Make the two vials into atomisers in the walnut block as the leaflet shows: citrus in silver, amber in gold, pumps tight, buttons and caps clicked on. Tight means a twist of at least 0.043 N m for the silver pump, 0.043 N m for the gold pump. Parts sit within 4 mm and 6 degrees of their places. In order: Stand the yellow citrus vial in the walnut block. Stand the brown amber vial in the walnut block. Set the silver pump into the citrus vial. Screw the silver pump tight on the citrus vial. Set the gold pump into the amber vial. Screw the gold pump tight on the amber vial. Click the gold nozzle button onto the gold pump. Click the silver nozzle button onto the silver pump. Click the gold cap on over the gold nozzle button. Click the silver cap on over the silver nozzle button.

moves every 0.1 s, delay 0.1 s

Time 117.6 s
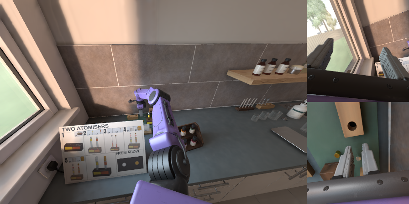C533 R474652429500600500490500600020e510569359 L418513215472478593579550536094e454576100 E425533

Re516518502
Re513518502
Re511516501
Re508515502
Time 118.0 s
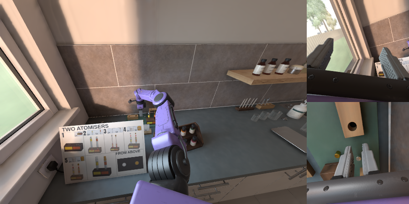C533 R474651429500600500490500600020e515575360 L418513215472478593579550536094e454576100 E425533

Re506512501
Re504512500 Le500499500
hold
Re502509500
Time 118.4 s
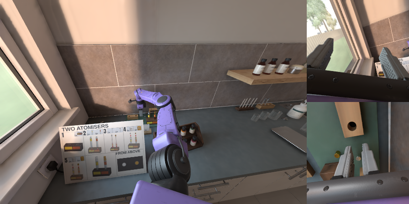C533 R474651430500600500490500600020e517578360 L418513215472478593579550536094e454576100 E425533

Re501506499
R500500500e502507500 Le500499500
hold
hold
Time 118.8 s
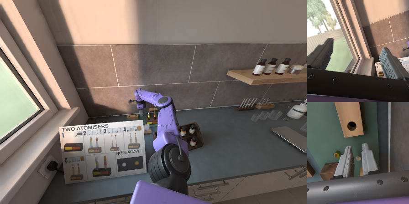C533 R474652429500600500490500600020e517580360 L418513215472478593579550536094e455576100 E425533

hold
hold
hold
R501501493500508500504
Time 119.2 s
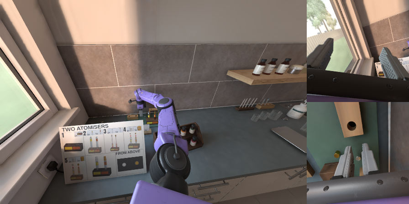C533 R474652430500600500490500600020e518581360 L418513215472478593579550536094e455576100 E425533

R504503486500518500500
R507505475500532500500
R509506469500540500500
R508506471500538500500
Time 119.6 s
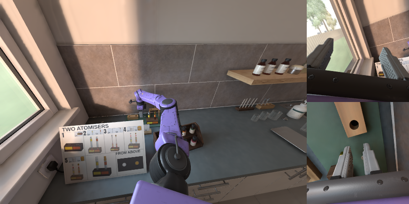C533 R475653425500600500512500599024e527583358 L418513215472478593579550536094e455576100 E425533

R506505478500529500500
R502503488500516500500
hold
R500500498500502500500
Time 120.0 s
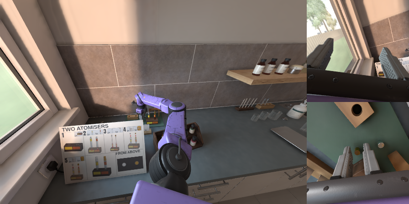C533 R477654418500600500543500590024e533585357 L418513215472478593579550536094e454576100 E425533

hold
hold
hold
R501506500
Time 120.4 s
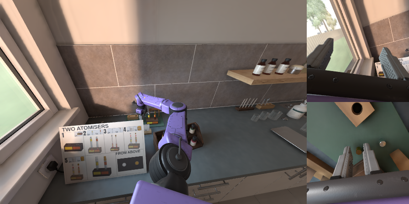C533 R477654417500600500543500590024e533586357 L418513215472478593579550536094e454576100 E425533

R501512500499500500500
R501515500
R500513500
R500508500
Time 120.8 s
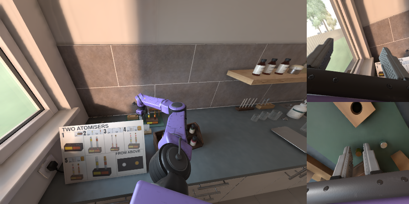C533 R477658417500600499543501590024e532585357 L418513215472478593579550536094e455576100 E425533

hold
hold
hold
R500500500500500500483
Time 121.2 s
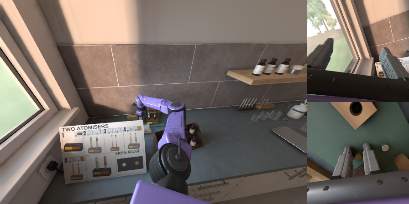C533 R477659418500600499543501590024e532585357 L418513215472478593579550536094e455576100 E425533

hold
hold
hold
hold
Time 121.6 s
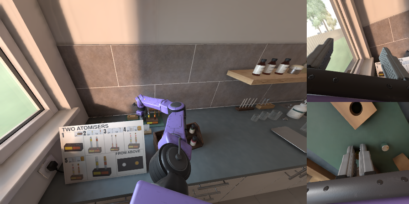C533 R477659418500600499543501590012e532585357 L418513215472478593579550536094e455576100 E425533

hold
R500491500
R500479500
R500458500
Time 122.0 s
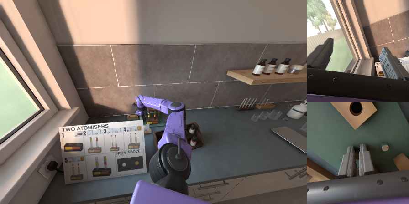C533 R477659418500600499543500590012e532585357 L418513215472478593579550536094e455576100 E425533

R500439499
R502425499
R507421498
R527436496500501499500
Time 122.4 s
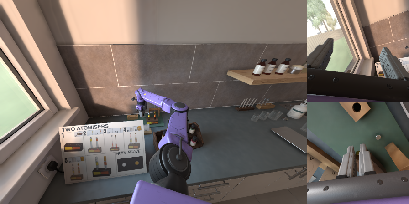C533 R477639418499600500543500590012e535585356 L418513215472478593579550536094e454576100 E425533

R548457494
R562481493500502499500
R562496494
R548503495
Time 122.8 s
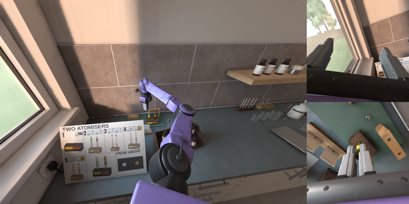C533 R489625416499600501544500590012e543587353 L418513215472478593579550536094e455576100 E425533

R532504497
R516503498
R507501499
hold
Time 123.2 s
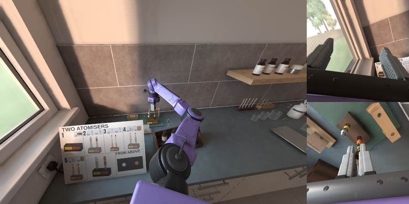C533 R502626415500600500545500589012e550589348 L418513215472478593579550536094e454576100 E425533

hold
hold
hold
R501503501
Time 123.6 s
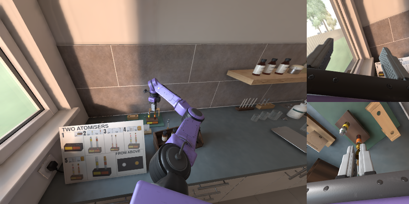C533 R503626414500600500545500589012e551589348 L418513215472478593579550536094e454576100 E425533

R501506501
R501509501
R501509501
R500509500
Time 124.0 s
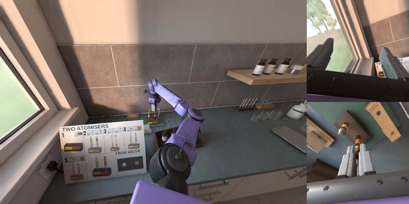C533 R503628415500600500545500589012e551590348 L418513215472478593579550536094e455576100 E425533

R500510500
R500511500
R500512500
R500512500
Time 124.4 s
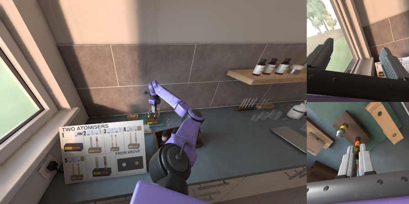C533 R503631415500600500545500589012e551591348 L418513215472478593579550536094e455576100 E425533

R500512500
R501512499
R501512501
R501512502
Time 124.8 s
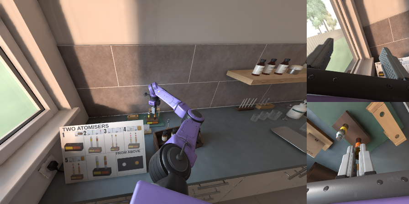C533 R503633415500600501545499589012e551592348 L418513215472477593579550536094e455576101 E425533

hold
hold
hold
hold
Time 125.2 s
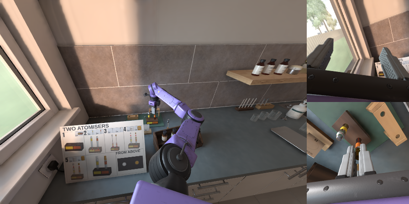C533 R503633416500600501545499589012e551592349 L418514215472477593579550536094e454576101 E425533

hold
R501506501
R501502500500500500512
R501501500
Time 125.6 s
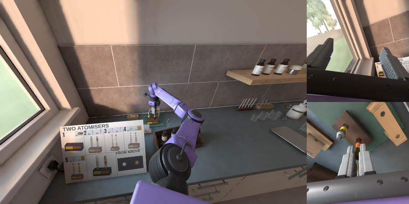C533 R503633415500600501545499589012e551592348 L418513215472477593579550536094e455576101 E425533

hold
hold
R500499500
R500492500
